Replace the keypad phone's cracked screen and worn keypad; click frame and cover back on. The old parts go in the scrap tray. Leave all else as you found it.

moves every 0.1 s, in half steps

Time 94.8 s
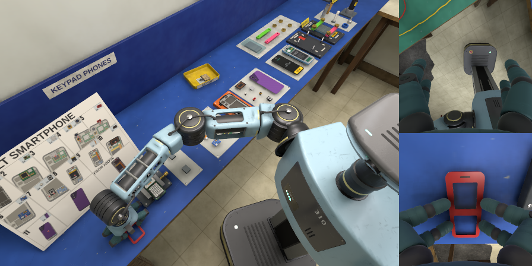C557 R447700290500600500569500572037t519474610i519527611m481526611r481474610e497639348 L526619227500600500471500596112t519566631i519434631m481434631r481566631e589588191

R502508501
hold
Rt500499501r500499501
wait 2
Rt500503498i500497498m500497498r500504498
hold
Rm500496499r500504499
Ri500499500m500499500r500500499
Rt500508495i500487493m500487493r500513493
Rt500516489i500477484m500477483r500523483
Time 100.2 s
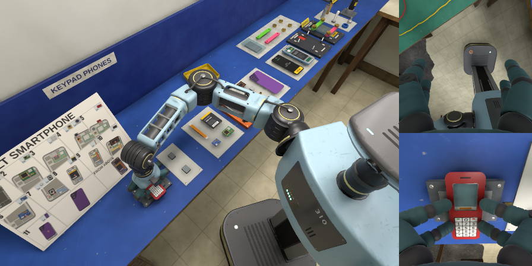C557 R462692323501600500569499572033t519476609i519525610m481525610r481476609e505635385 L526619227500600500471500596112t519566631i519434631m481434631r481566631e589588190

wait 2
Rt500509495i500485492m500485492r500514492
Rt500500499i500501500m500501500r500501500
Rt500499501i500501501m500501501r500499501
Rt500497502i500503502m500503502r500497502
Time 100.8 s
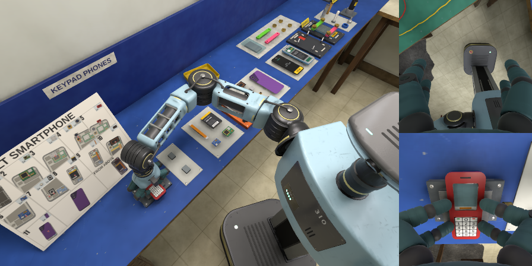C557 R462692323500600500569500572034t519476609i519525610m481525610r481476609e505635385 L526619227500600500471500596112t519566631i519434631m481434631r481566631e589588190

Rt500492506i500509507m500509507r500492506
Rt500493506i500506506m500506506
Ri500504504m500504504
Ri500501501m500501501
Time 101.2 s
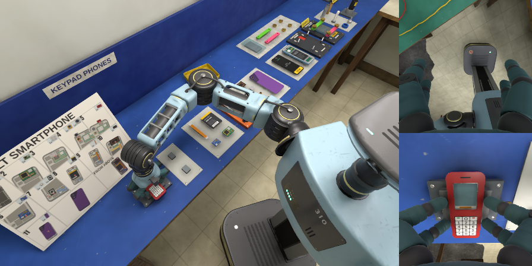C557 R462691323500600500569500572047t519468615i519532616m481532616r481469615e506635385 L526619227500600500471500596112t519566631i519434631m481434631r481566631e589588190

hold
R502498501
R502494501
R502488501
R503476499
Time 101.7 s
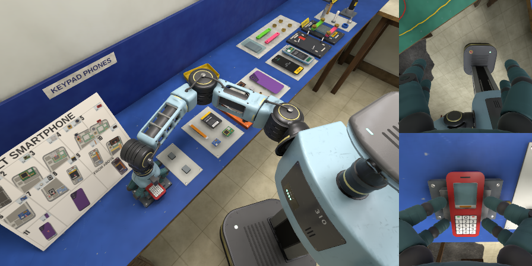C557 R462690323500600500569500572048t519468616i519532616m481532616r481468615e506634385 L526619227500600500471500596112t519566631i519434631m481434631r481566631e589588190

R503460499
R503438499
R503414499
R502398501
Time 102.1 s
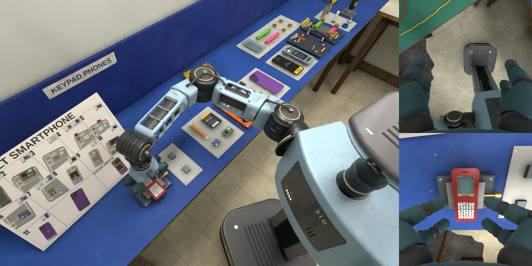C557 R462678323500600500569500572048t519468616i519532616m481532616r481468615e506631385 L526619227500600500471500596112t519566631i519434631m481434631r481566631e589588190

R502392501
R502402501e498460486
R503422499
R503448499
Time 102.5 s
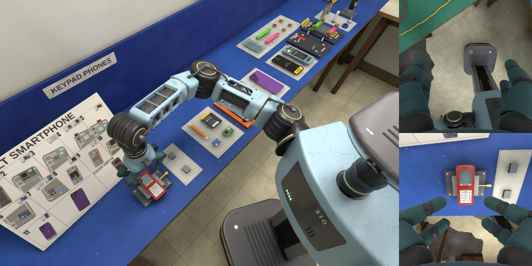C557 R462662323500600500569500572048t519468616i519532616m481532616r481468615e505625383 L526619227500600500471500596112t519566631i519434631m481434631r481566631e589588190

hold
R502490501
hold
hold
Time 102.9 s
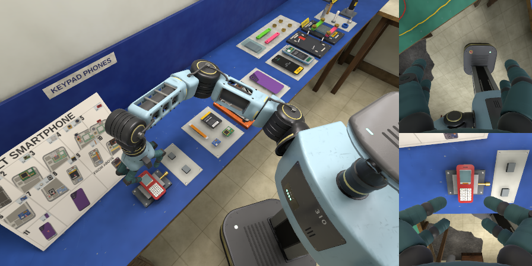C557 R462660323500600500569500572048t519468616i519532616m481532616r481468615e505623382 L526619227500600500471500596112t519566631i519434631m481434631r481566631e589588190

hold
hold
hold
hold
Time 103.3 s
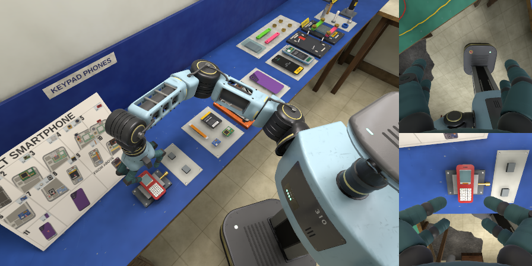C557 R462660323500600500569500572048t519468616i519532616m481532616r481468615e505623382 L526619227500600500471500596112t519566631i519434631m481434631r481566631e589588190

hold
hold
hold
hold
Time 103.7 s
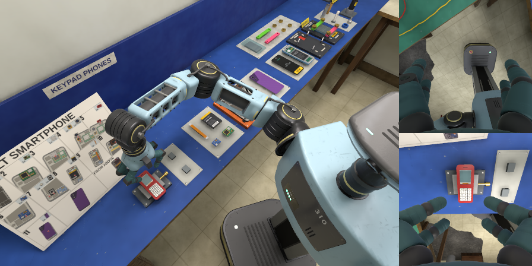C557 R462660323500600500569500572048t519468616i519532616m481532616r481468615e505623382 L526619227500600500471500596112t519566631i519434631m481434631r481566631e589588190

done
